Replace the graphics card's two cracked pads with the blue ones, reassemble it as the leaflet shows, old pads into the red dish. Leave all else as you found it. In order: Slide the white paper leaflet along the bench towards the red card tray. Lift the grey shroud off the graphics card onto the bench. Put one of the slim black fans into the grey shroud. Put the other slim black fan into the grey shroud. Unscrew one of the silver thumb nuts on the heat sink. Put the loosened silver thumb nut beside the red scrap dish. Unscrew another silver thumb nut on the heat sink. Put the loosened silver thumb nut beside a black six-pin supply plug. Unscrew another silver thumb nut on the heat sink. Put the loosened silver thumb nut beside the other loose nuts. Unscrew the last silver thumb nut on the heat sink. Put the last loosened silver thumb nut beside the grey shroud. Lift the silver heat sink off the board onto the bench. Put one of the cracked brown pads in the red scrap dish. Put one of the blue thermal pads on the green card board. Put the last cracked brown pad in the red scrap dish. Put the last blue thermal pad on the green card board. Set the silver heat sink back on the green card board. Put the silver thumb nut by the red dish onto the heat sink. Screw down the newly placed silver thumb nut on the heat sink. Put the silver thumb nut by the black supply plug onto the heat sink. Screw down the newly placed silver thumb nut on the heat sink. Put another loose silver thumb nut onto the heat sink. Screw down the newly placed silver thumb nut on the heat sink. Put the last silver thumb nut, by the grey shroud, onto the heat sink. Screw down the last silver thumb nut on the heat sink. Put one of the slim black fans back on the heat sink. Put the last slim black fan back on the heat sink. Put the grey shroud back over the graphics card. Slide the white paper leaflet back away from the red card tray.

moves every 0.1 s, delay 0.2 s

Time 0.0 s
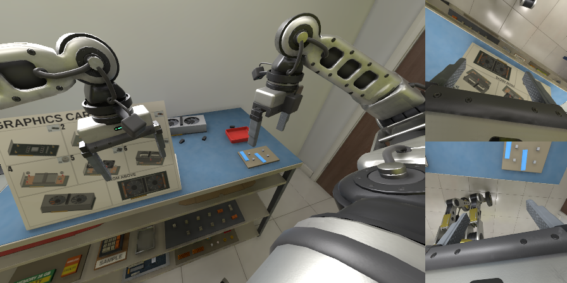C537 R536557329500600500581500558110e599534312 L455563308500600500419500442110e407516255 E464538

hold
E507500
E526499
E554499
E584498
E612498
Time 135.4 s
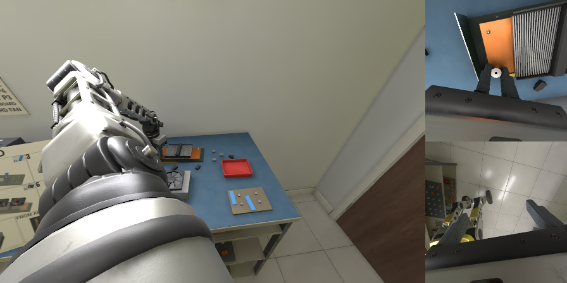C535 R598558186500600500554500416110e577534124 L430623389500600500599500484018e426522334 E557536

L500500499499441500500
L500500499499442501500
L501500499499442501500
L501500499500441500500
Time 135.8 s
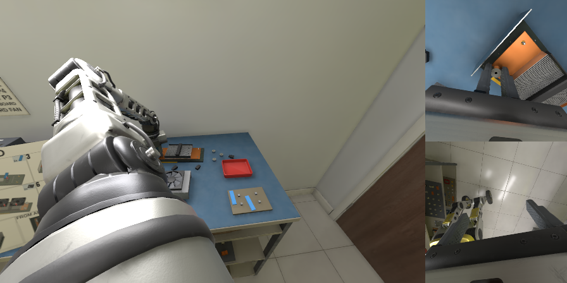C535 R598558186500600500554500416110e577534124 L430623389500600500581500558018e426521334 E557536

L501500499500441500500
L501500499499442500500
L501500499499442500500
L501500499499442500500e503499502
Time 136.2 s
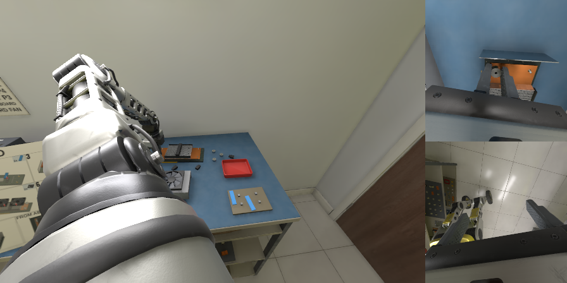C535 R598558186500600500554500416110e577534124 L430623388500600500505500600018e429519335 E557536

L501500500499442500500
L501500500499445500500
L501500500499466500500
L501500500500489500500
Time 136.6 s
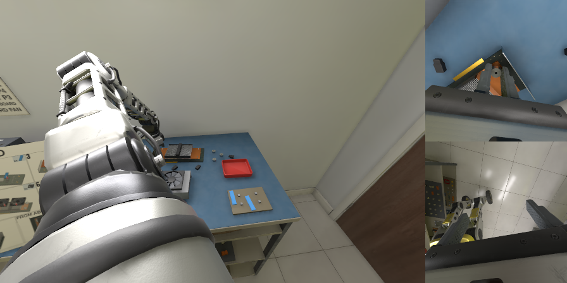C535 R598558186500600500554500416110e577534124 L430623388500600500420500559018e431518337 E557536

L501500500500498500500
hold
hold
L501500500500526500515
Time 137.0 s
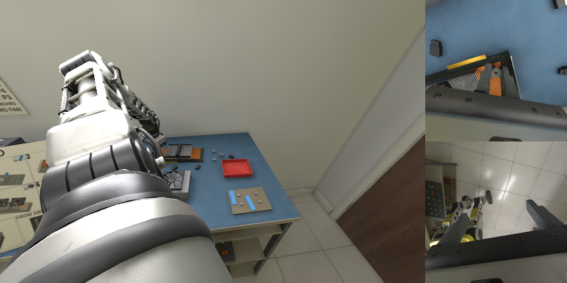C535 R598558186500600500554500416110e577534124 L430623388500600500414500551018e432518337 E557536

L501500500500551500510
L499500500500558500500
L499501500500558500500
L500500500500559500500
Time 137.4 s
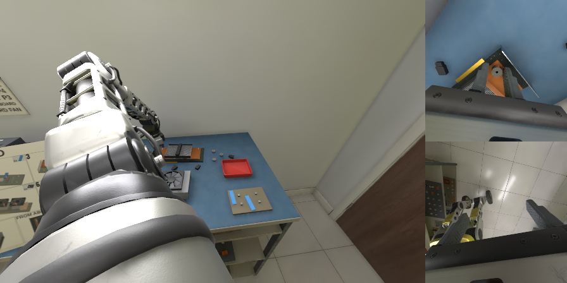C535 R598558186500600500554500416110e577534124 L430623388500600500448500585028e431518337 E557536

L500500500500559499500
L499500500500558499500e492505495
L500500500500558500500
L500500501500558500500
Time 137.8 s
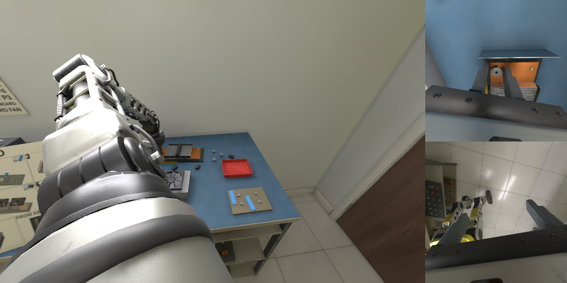C535 R598558186500600500554500416110e577534124 L430623388501600499534500594028e429519335 E557536

L500500500500558500500
L500500500501559499500
L499500500500559499500
L500500500500558500500
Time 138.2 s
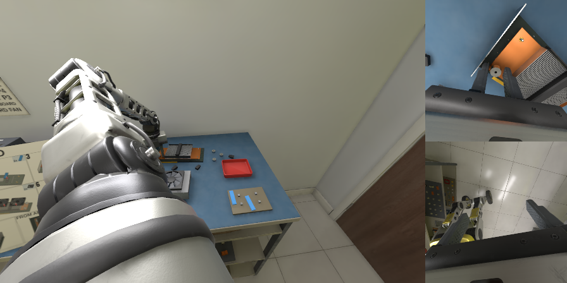C535 R598558186500600500554500416110e577534124 L430623388500600499595500532028e426521334 E557536

L500500500500558500500
L500500500500558500500
L500500500500558499500
L500500500500559499500e494504495
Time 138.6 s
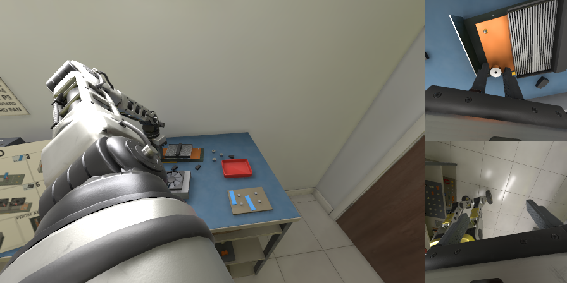C535 R598558186500600500554500416110e577534124 L430623388500600499578500437028e425522333 E557536

L500500500500559499500
L500500500500558500500
L500500500500558500500
L500500500500559499500
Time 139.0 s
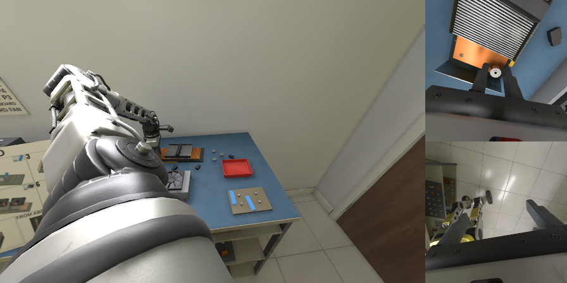C535 R598558186500600500554500416110e577534124 L430623388500600499510499400028e423524332 E557536

L499500500500555499472
L500500500500533500500
L500500500500511500500
hold
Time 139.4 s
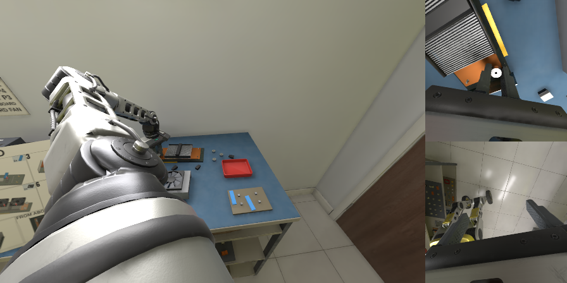C535 R598558186500600500554500416110e577534124 L430623388500600499434500425018e423525332 E557536

L500500500500496500500
L500500500500475500500
L500500500500453501500
L500500500500443501500
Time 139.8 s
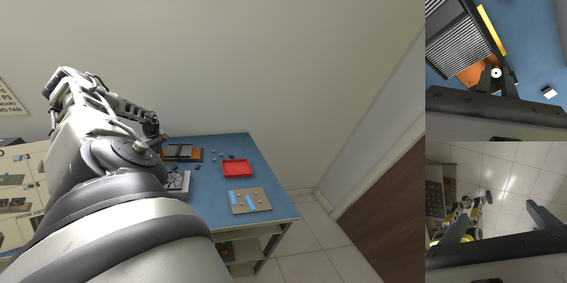C535 R598558186500600500554500416110e577534124 L430623388500600499437500423018e423525332 E557536

L500500500500442501500e501498500
L500500500500442501500
L500500500500441500500
L500500500500441500500
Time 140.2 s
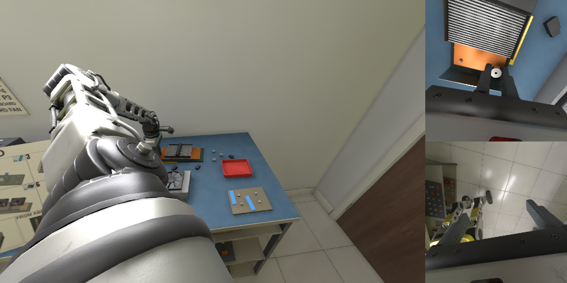C535 R598558186500600500554500416110e577534124 L430623388500600500517500401018e423524332 E557536

L500500499499442500500
L500500499499442500500
L500500499499441500500e501500501
L500500499499441500500
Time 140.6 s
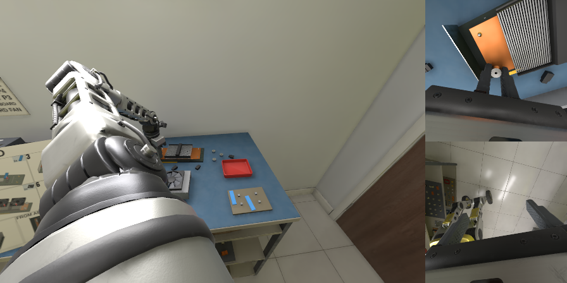C535 R598558186500600500554500416110e577534124 L430623388500600500587500452018e425522333 E557536

L500500499499442500500
L500500499499442501500
L500500499499441501500
L501500499500441500500
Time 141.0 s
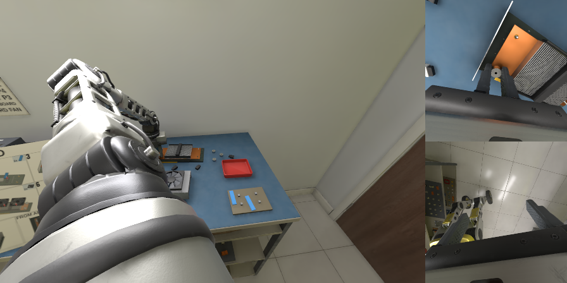C535 R598558186500600500554500416110e577534124 L430623388500600500592500538018e426521334 E557536

L501500499500441500500
L501500499499442500500
L501500499499442500500
L501500500499441500500e503500502
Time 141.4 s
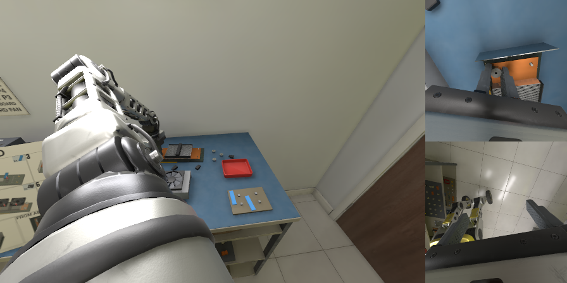C535 R598558186500600500554500416110e577534124 L430623388500600500516500599018e429519335 E557536

L501500500499441500500
L500500500500442500500
L500500500500446501500
L500498500500466500500
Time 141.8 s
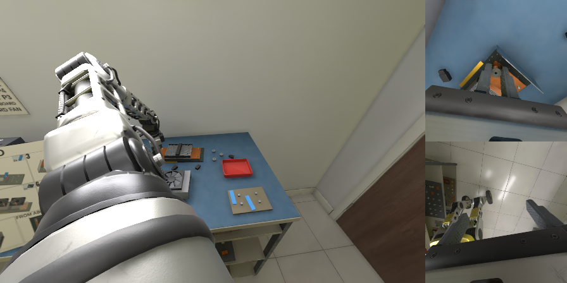C535 R598558186500600500554500416110e577534124 L430623388500600499442501581018e430519336 E557536

L500496500
L500496500500499500500
hold
hold
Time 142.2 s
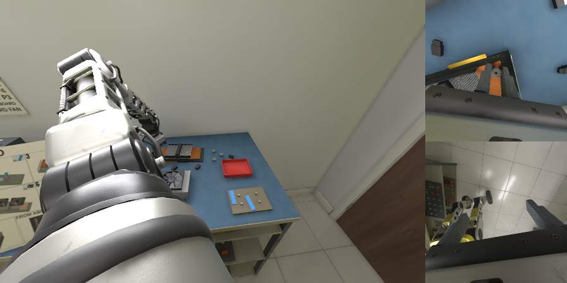C535 R598558186500600500554500416110e577534124 L430622388500600500414500551018e432517337 E557536

hold
L500495500
L500490500
L500488500
L501490499500502500500
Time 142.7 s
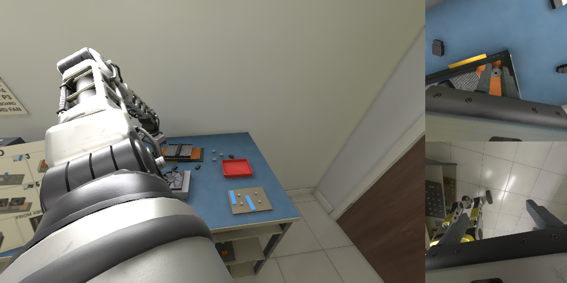C535 R598558186500600500554500416110e577534124 L430620388500600500414500551018e432515336 E557536

L503495493500516500500
L506500486500533500500e493493493
L507502481500544500500e491493491
L508503479500549500500e492493491
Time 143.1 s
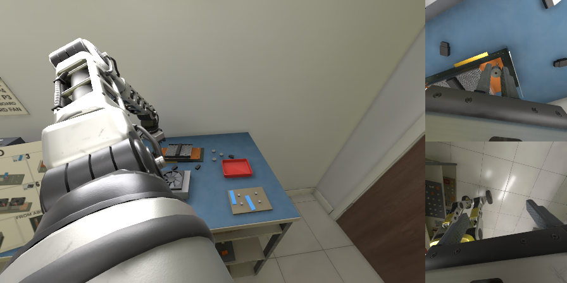C535 R598558186500600500554500416110e577534124 L431617387500600500420500560018e431512335 E557536

L508504478500551500500
L508504478499552500500
L508504479499551500500
L508505480500550499500
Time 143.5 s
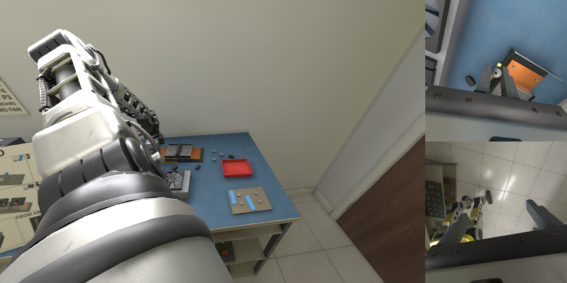C535 R598558186500600500554500416110e577534124 L434619377500600500490500600018e427508330 E557536

L506507486500543499500
L503509492500533500500
L501507496500519500500
hold
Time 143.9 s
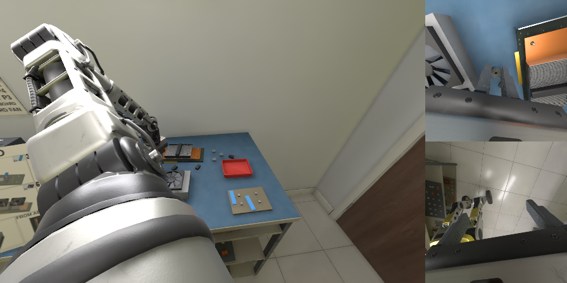C535 R598558186500600500554500416110e577534124 L437621370500600500552500586018e425508329 E557536

hold
L501500500500500500500
L500501500
L499507500e498506501
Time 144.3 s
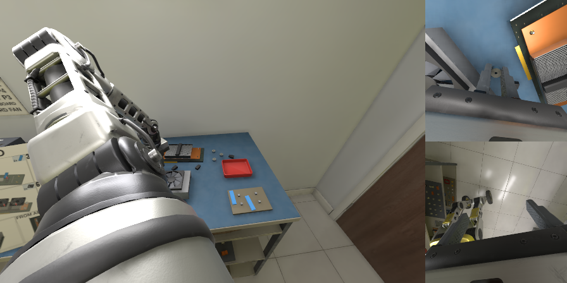C535 R598558186500600500554500416110e577534124 L438623369500600500565500576018e425509329 E557536

L499512501
L500511501
L499507501501500501500
hold
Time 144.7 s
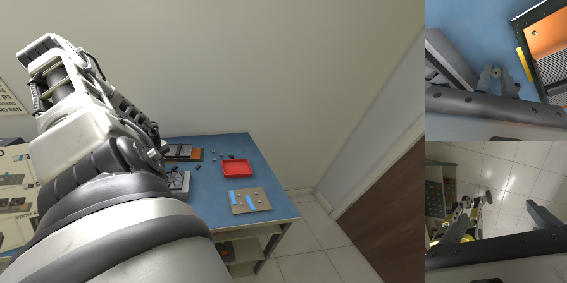C535 R598558186500600500554500416110e577534124 L437626369500600500566500576018e425512330 E557536

hold
hold
L500500500500500500514
L500500500500500500510
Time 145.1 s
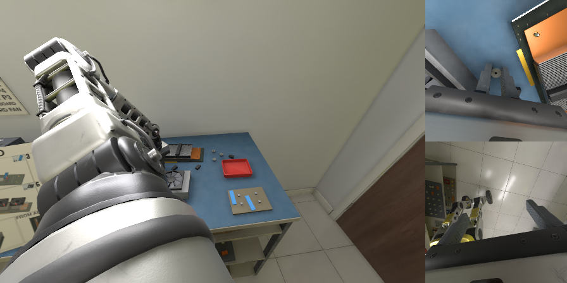C535 R598558186500600500554500416110e577534124 L437627369499600501566500575018e425512330 E557536

hold
hold
L500499500
L500494500
L500487500500501500500
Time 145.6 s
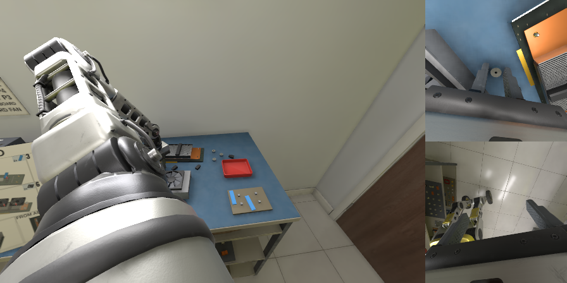C535 R598558186500600500554500416110e577534124 L437627369499600501566500575028e425512330 E557536

L502481503500508500500
L506476509499517500509
L517475525499527500500
L526478541500535500500
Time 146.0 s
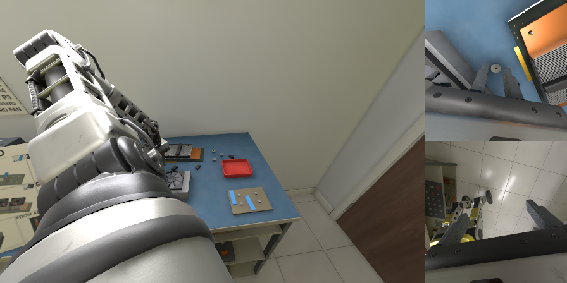C535 R598558186500600500554500416110e577534124 L438622370499600501569500572028e425509328 E557536

L531485549500537499500
L530492548500535499500
L523500536500528500500
L515505522500519500500
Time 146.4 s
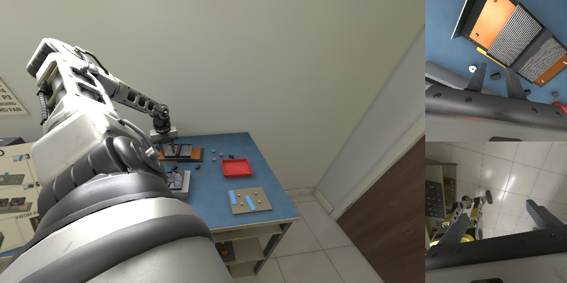C535 R598558186500600500554500416110e577534124 L449612388500600500597500525037e427519334 E557536

L507505510500510500500
L502502503
hold
hold
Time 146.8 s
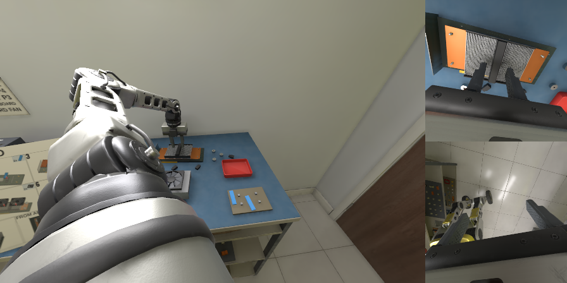C535 R598558186500600500554500416110e577534124 L455613396500600499600500500037e430526337 E557536

L499509501501500500500
L499517501
L500515500
L501508500
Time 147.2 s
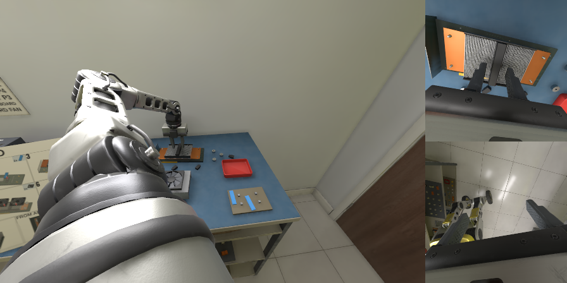C535 R598558186500600500554500416110e577534124 L455616397500600500600500500037e430527338 E557536

L500503500
hold
hold
L500500500501500500463
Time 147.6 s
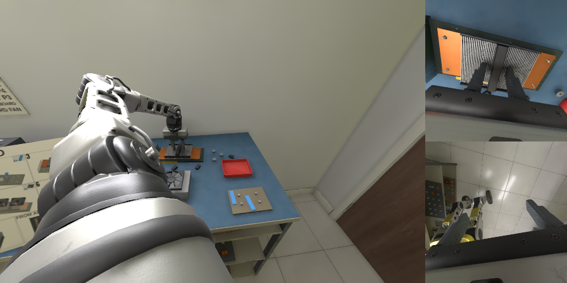C535 R598558186500600500554500416110e577534124 L455619397500600500600500500037e431529339 E557536

hold
hold
hold
hold
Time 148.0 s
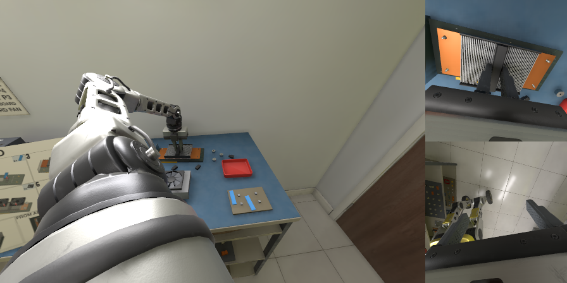C535 R598558186500600500554500416110e577534124 L455619397500600501600500500018e431529338 E557536

hold
L500491500
L501484499
L504480495500505500500
L510481487500512500500
L518482475500518500500e490484490
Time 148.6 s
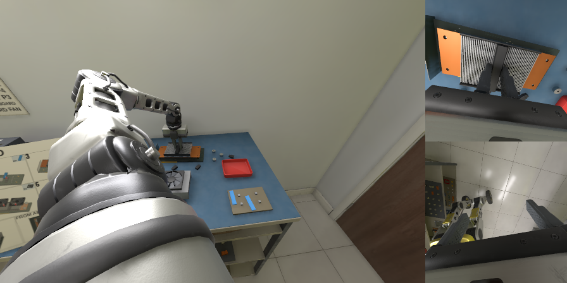C535 R598558186500600500554500416110e577534124 L456615395500600501600500497018e430525337 E557536

L526484463499523500500e490483489
L531486455499526500500
L532488453500527500500
L533489453500526500500
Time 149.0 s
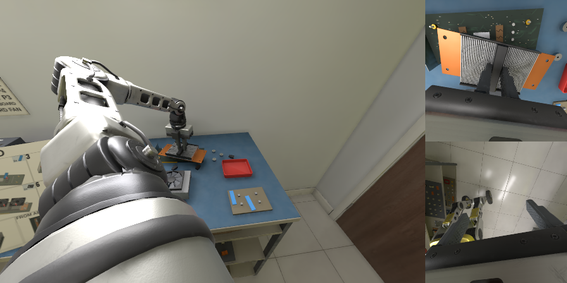C535 R598558186500600500554500416110e577534124 L464609383500600501595500469018e426520334 E557536

L533490453499526500500
L533492452499527500500
L533494452499527500500
L533497452499528500500
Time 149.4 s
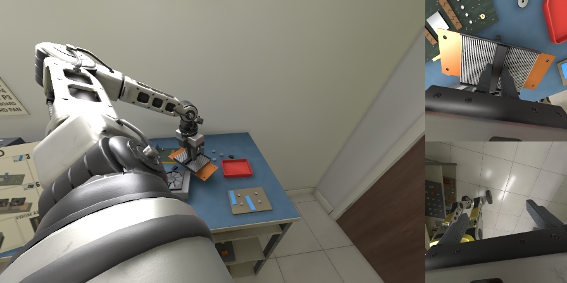C535 R598558186500600500554500416110e577534124 L479605362499600501574501433018e425514331 E557536

L531503455499530500500
L524517465499530499500
L516529477499528499500
L508529488499520500500
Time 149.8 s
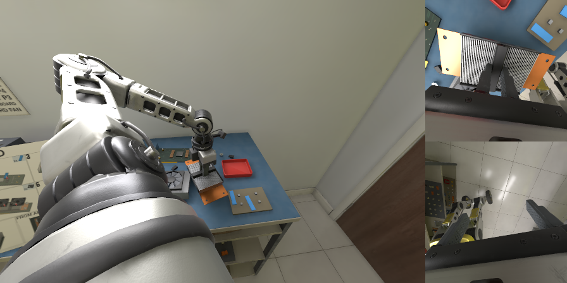C535 R598558186500600500554500416110e577534124 L494608341500600501532501405018e429521336 E557536

L502520496499511500500
L500509499
L500502500
hold
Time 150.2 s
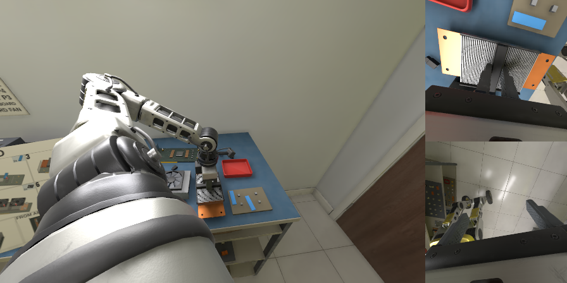C535 R598558186500600500554500416110e577534123 L495617338500600499512499401018e432528339 E557536

hold
L500505499501501500500
L499512499
L499511499
L500506500
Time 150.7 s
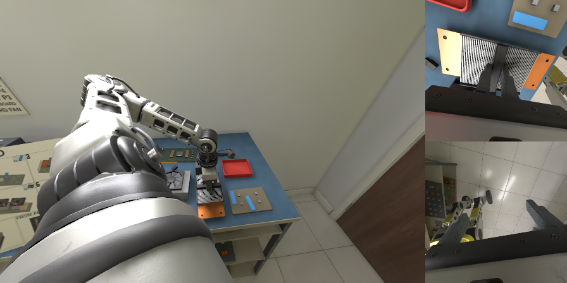C535 R598558186500600500554500416110e577534124 L496620338500600500511500401018e432531340 E557536

hold
hold
hold
L500500500500500500520
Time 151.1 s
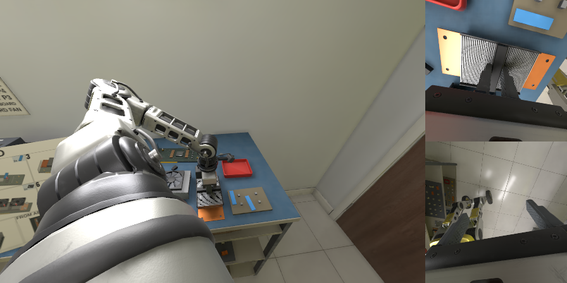C535 R598558186500600500554500416110e577534124 L495623338500600500511500401018e433532340 E557536

hold
hold
hold
L500499500
